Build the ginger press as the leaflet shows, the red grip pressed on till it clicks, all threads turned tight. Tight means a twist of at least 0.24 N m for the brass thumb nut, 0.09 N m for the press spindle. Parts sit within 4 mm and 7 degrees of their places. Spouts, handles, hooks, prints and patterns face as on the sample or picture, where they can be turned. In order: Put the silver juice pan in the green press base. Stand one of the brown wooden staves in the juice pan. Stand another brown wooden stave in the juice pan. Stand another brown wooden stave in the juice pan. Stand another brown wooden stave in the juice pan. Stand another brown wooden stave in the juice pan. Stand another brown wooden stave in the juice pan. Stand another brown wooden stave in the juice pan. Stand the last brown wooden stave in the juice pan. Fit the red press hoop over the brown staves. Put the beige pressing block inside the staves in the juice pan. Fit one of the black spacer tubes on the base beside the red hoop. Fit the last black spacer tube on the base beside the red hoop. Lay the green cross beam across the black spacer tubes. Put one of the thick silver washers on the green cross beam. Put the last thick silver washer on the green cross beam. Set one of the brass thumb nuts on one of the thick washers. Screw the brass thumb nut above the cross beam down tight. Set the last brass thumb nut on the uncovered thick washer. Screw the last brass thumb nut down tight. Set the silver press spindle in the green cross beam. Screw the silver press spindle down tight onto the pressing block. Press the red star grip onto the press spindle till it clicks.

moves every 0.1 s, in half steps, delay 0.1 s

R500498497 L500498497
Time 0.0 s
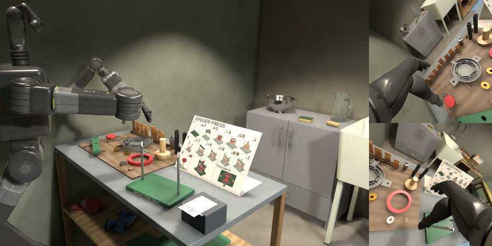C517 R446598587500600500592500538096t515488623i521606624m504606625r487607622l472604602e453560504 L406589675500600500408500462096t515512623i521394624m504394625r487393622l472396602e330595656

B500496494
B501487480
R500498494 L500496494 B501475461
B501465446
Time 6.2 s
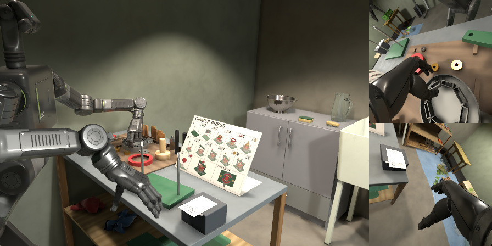C517 R471613425500600500600500496096t515488623i521606624m504606625r487607622l472604602e386551377 L431647640495600505510495599046t515484624i524423625m506422625r490460566l479461559e368592636

L501516499
L501506499
hold
hold
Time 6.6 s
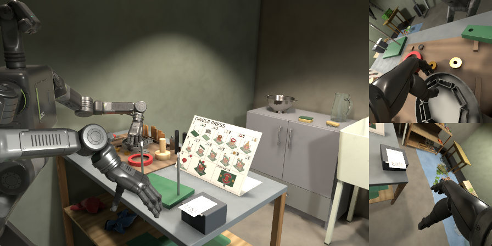C517 R471613425500600500600500496096t515488623i521606624m504606625r487607622l472604602e386551377 L430651640495600505510495599046t515484624i524423625m506422625r490460566l479461559e369594635

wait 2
Lt500499500i500502500m500501500
L500500500t500495500i500505500m500504500
hold
Li500505500m500504500
Lt500497500i500505500m500504500
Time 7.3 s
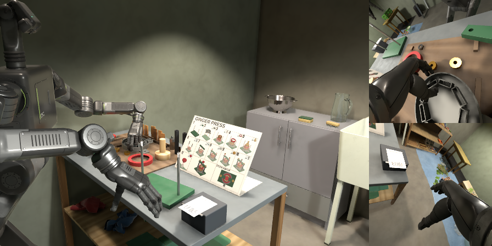C517 R471613425500600500600500496096t515488623i521606624m504606625r487607622l472604602e386551377 L430651640495600505510495599040t515481624i524427625m506425625r490460566l479461559e369594635

L500498500t500502500i500505500m500504500
Li500505500m500504500
Li500505500m500504500
Li500501500m500504500
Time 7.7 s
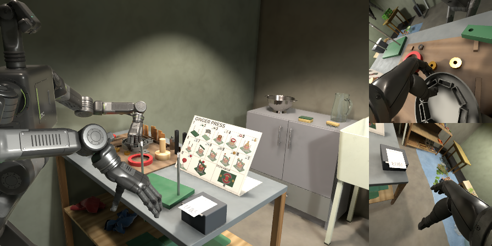C517 R471613425500600500600500496096t515488623i521606624m504606625r487607622l472604602e386551377 L430651640495600505510495599035t515481624i524433626m506431625r490460566l479461559e369594635

Lm500504501
Lm500504500
Lt500498500i500502500m501500500
Lt501488499i499507499m500504498r500500499l500500499
Lt502477495i498512497m500509496r500500497l500500497
hold
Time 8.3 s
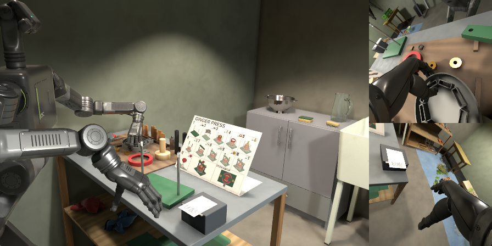C517 R471613425500600500600500496096t515488623i521606624m504606625r487607622l472604602e386551377 L430651640495600505510495599030t515480624i524435626m506434625r490460566l479461559e369594635

L500490500t502477494i498512496m499511496r500500497
L500478500t502477494r500500497l501499498
L500452500t502475493i499514495m499512495l501499498
L500428497t503470491i498514495m500513495r500500497l501499498e488462524
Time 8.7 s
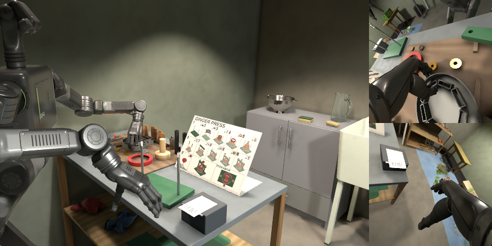C517 R471613426500600500600500496096t515488623i521606624m504606625r487607622l472604602e386551377 L430649640495600505510496599029t515479624i523436625m505435625r490460562l479460556e369593636

L501418490501492499500t504466489i498515495m500514494r500499497l500500498e481456529
L502422480503482500500t504465488l500500498e475464523
L504440467501472501500m500513494r500499497l500500498e469482515
L505456460501464501500l500499498
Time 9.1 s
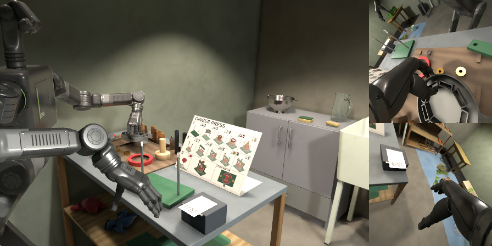C517 R471613426500600500600500496096t515488623i521606624m504606625r487607622l472604602e386551377 L431634637495600505502495600028t515479625i523436625m506436624r490459559l478460553e365586640

L505468457501460499500
L506468456503458500500r500499499l500499499
L503468456503458500500
L505468455503458500500
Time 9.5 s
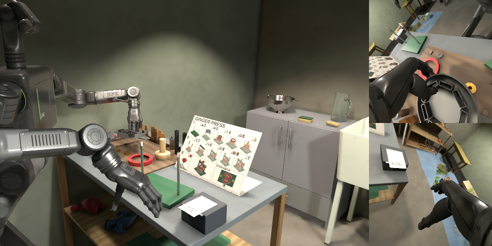C517 R471613426500600500600500496096t515488623i521606624m504606625r487607622l472604602e386552377 L432628629493600504475495597029t515479624i523436625m506435624r490458557l478458551e358584642

L505468455503458500500r500499499
L506470456503458500500
L505470457503458500500
L505470457503460500500
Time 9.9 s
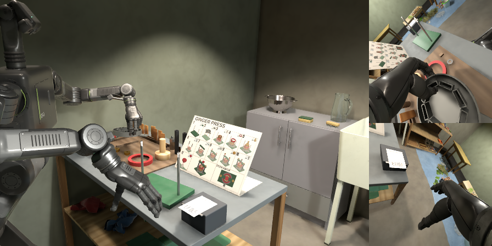C517 R471613425500600500600500496096t515488623i521606624m504606625r487607622l472604602e386552377 L433623620492600503448494585028t515479624i523436625m506435624r490457556l478458551e351581644

L505468455501460501500
L505468455501458501500
L503468456501458501500
L505468457503458500500
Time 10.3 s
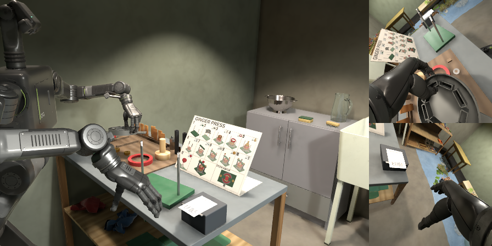C517 R471613425500600500600500496096t515488623i521606624m504606625r487607622l472604602e386552377 L434617611492600501426493567028t515479624i523436625m506435624r490457556l478458551e347578644

L505470457501458501500
L506470456503458503500
L506470456503458503500
L505468457503458503500
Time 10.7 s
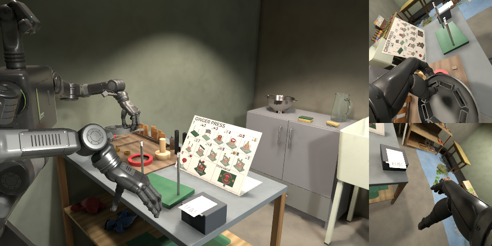C517 R471613425500600500600500496096t515488623i521606624m504606625r487607622l472604602e386552377 L435612603492600500411493544028t515479624i523436625m506435624r490457556l478458551e347576645

L503470456501458501500
L503468456501458501500
L506470456501458501500
L508472457502458504500
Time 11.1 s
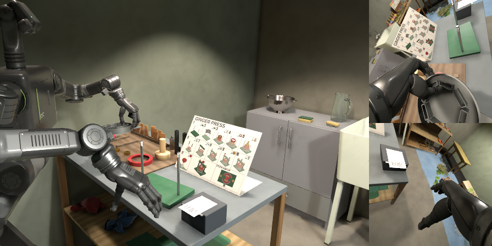C517 R471613425500600500600500496096t515488623i521606624m504606625r487607622l472604602e386552377 L435606594492600499402492517028t515479624i523436625m506435624r490457556l478458551e354578645

L515478459502460504500
L522482460500460503500
L527486463500460503500e591532463
L532488464500458503500e591508468
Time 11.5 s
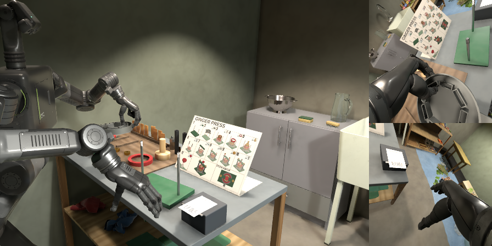C517 R471613425500600500600500496096t515488623i521606624m504606625r487607622l472604602e386552377 L439603586492600497401492489028t515479624i523436625m506435624r490457556l478458551e370587639

L533490465500458503500e588490471
L533490465500458503500e587482473
L533490465499460504500t504465487m499513495e584478470
L532490464499460504500e580460477
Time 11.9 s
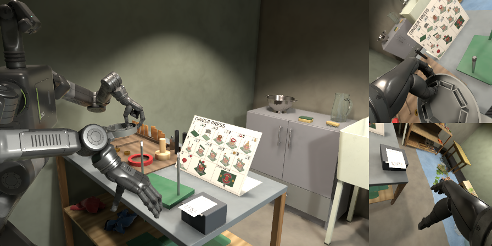C517 R471613425500600500600500496096t515488623i521606624m504606625r487607622l472604602e386551377 L445601578493600495408491461028t515479624i523436625m506435624r490457556l478458551e387587633

L533490462499460504500e579432481
L533490465500458503500e575412486
L533490465499458501500e570410479
L533490465499458501500e566416469
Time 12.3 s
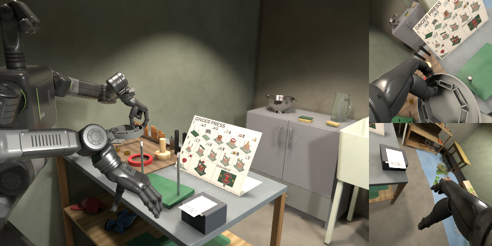C517 R471613425500600500600500496096t515488623i521606624m504606625r487607622l472604602e386551377 L452601571493600493423490437028t515478624i523436625m506435625r490457556l478458551e403575628

L533488465499458501500e561420462
L532488467499458501500e554430458
L530488465497458503500e551438449
L530488465497458503500e546450447
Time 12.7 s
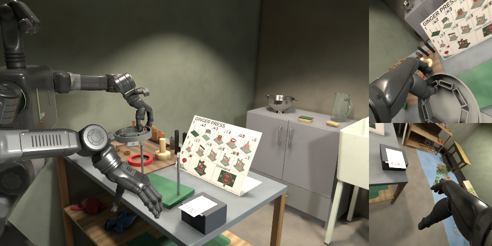C517 R471613425500600500600500496096t515488623i521606624m504606625r487607622l472604602e386551377 L459599564495599491444490418028t515478624i523435625m506435625r490457556l478458551e416559621

L530488465499458501500e541454445
L530488465499460501500e537458444
L530490465499460501500e533456443
L530488465496460502500e530452440
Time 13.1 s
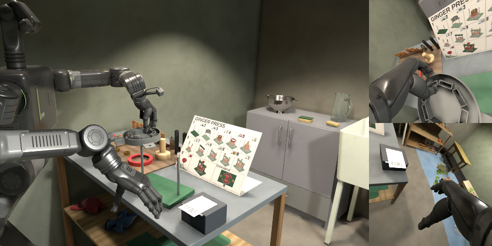C517 R471613425499600500600501496096t515488623i521606624m504606625r487607622l472604602e386552377 L466598556497599490473490404028t515478624i523435625m506435625r490457556l478458551e426548606

L530488465497458500500e525450436
L530490465499460501500e521458437
L528494468499462501500e517462439
L523498473497468500500e513470446
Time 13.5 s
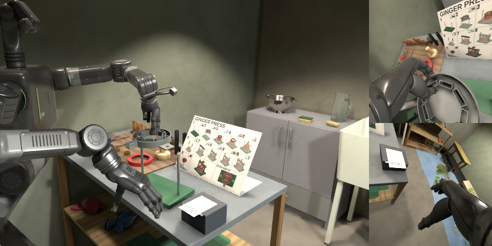C517 R471613425500600500600500496096t515488623i521606624m504606625r487607622l472604602e386551377 L472597549499599490498490401028t515478624i523435625m506435625r490457556l478458551e430541596

L515504481497476500500e506482464
L507504490497488500500e502488480
L501502499e501494490
Le500498497
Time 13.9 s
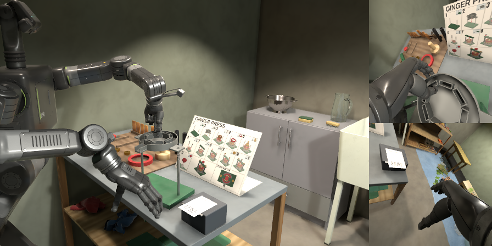C517 R471613425500600500600500496096t515488623i521606624m504606625r487607622l472604602e386551377 L476599545501599489512489401028t515478624i523435625m506435625r490457556l478458551e432536587

L497496503497500500500
L497496503496500499500
hold
hold
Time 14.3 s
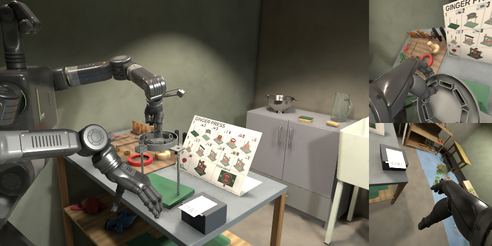C517 R471613425500600500600500496096t515488623i521606624m504606625r487607622l472604602e386552377 L476599545501599488512488401028t515478624i523435625m506435625r490457556l478458551e432537587

L497496503497498500500e499494501
L499498507494498500500e497490506
L497502511493498502500e497486506
R497498503 L499506516492500503500t502466487m500512495e497490509
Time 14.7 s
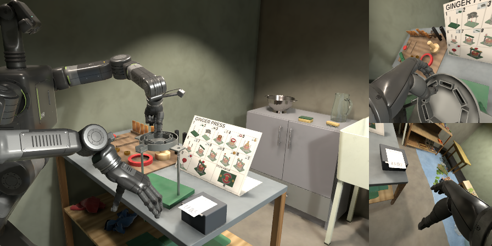C517 R471613425500600500600500496096t515488623i521606624m504606625r487607622l472604602e386551377 L476599546501599487513487402028t515478624i523435625m506435625r490457556l478458551e432536588

L499504513492500503500
L499500510
hold
L497496503497500500500
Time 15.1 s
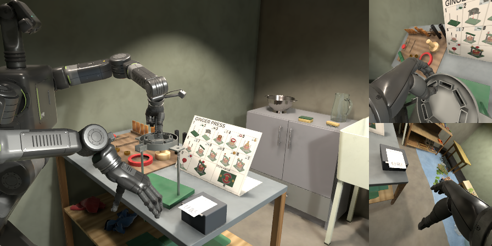C517 R471613425500600500600500496096t515488623i521606624m504606625r487607622l472604602e386551377 L476601548499599484513484402028t514478624i524435625m506434625r490457556l478458551e431535590

hold
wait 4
L494494503
L494492503
hold
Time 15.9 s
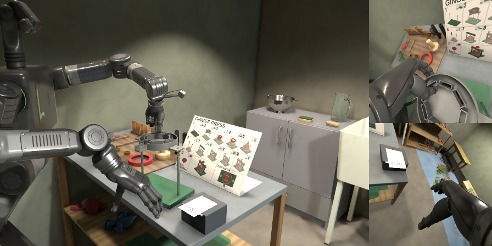C517 R471613425500600500600500496096t515488623i521606624m504606625r487607622l472604602e386551377 L476601548499599484513484402028t514478624i524435625m506434625r490457556l478458551e431535590

hold
hold
L499498501497498500500
L499500501499498501500
L499502501499496501500
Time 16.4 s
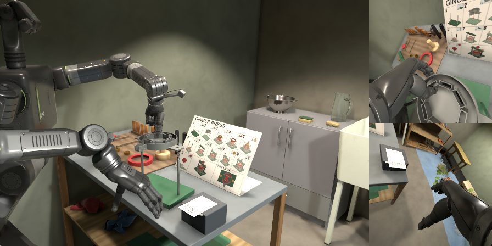C517 R471613425500600500600500496096t515488623i521606624m504606625r487607622l472604602e386551377 L476600548499599483514484402028t514478624i524435625m506434625r490457556l478458551e431535591

L499502501500496503500
L499506501
L499508501500498500500
L499510501t504466487
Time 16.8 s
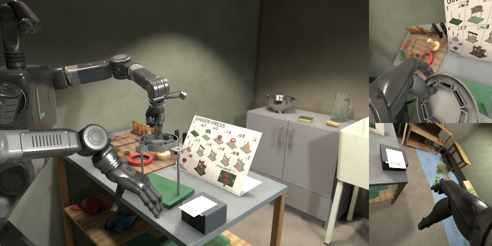C517 R471613425500600500600500496096t515488623i521606624m504606625r487607622l472604602e386551377 L476602548498599484516485402028t514478624i524435625m506434625r490457556l478458551e432536589

L499508501
L499506501
L497502503497500500500
L497500503
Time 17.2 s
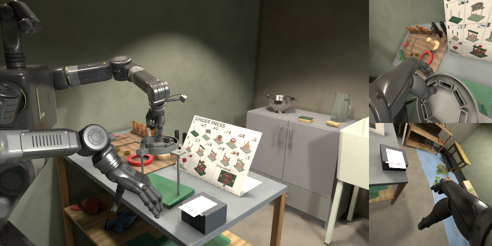C517 R471613425500600500600500496096t515488623i521606624m504606625r487607622l472604602e386551377 L476605548498599485517485402028t514478624i524435625m506434625r490457556l478458551e432537589

hold
hold
hold
L497508500
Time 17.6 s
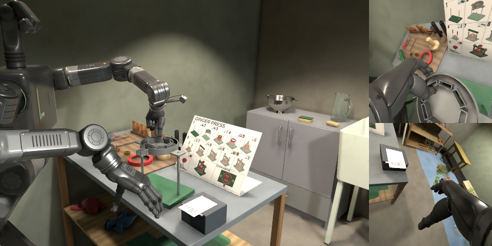C517 R471613425500600500600500496096t515488623i521606624m504606625r487607622l472604602e386551377 L476605548498599485517485403028t514478624i524435625m506434625r490457556l478458551e432538589

L497524500
L499546501
L497558503
L497564503
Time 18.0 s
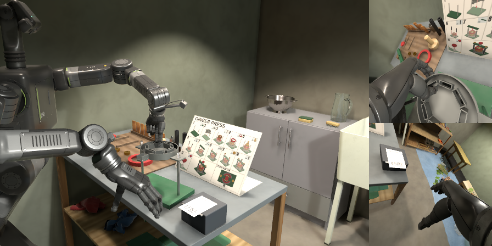C517 R471613425500600500600500496096t515488623i521606624m504606625r487607622l472604602e386551377 L476612548498599485517485403028t514478624i524435625m506434625r490457556l478458551e433541588

L497566503e507532487
L497566503e505534489
L497564500e505536486
L497566500t505466487
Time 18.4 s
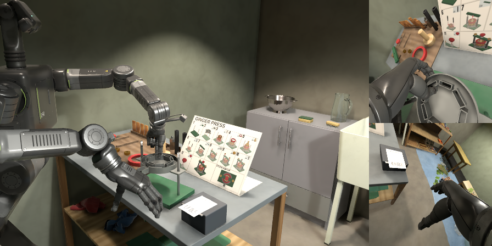C517 R471613425500600500600500496096t515488623i521606624m504606625r487607622l472604602e386551377 L476626548498599485517485402028t514478624i524435625m506434625r490457556l478458551e433548587

L499562501
L497566503
L497562503
L497554503
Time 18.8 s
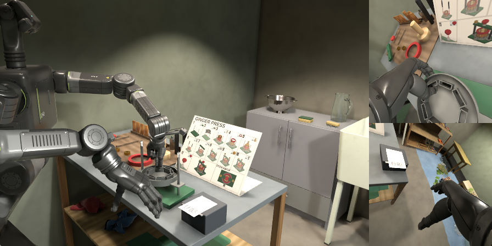C517 R471613425500600500600500496096t515488623i521606624m504606625r487607622l472604602e386551377 L476640548498599485517485403028t515478624i524435625m506434625r490457556l478458551e434557584

L497540503
L499524501
L499512501
L499502501
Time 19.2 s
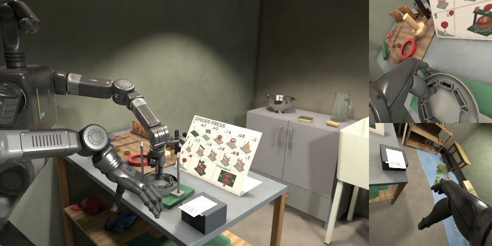C517 R471613425500600500600500496096t515488623i521606624m504606625r487607622l472604602e386551377 L476648548498599485517485403028t515478624i524435625m506434625r490457556l478458551e433563582

hold
hold
L499498501500500500500t502482495i499508497m499507498
L499496501t500501500i500501500m500501500
Li500499500m500499500
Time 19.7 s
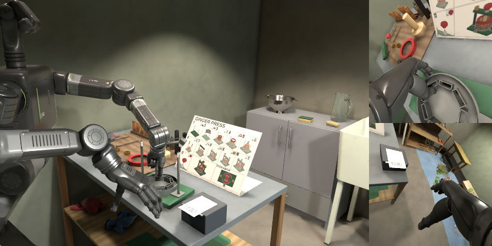C517 R471613425500600500600500496096t515488623i521606624m504606625r487607622l472604602e386551377 L476649548498599485516486402029t515479624i524435625m506434625r490457556l478458551e433564582

Lt500501500i500498500m500498500
L499486501t500501500i500498500m500498500
L497472503t500501500i500497500m500497500e503478506
L499444504t500506500i500491500m500492500r500500503l501502502e502460516
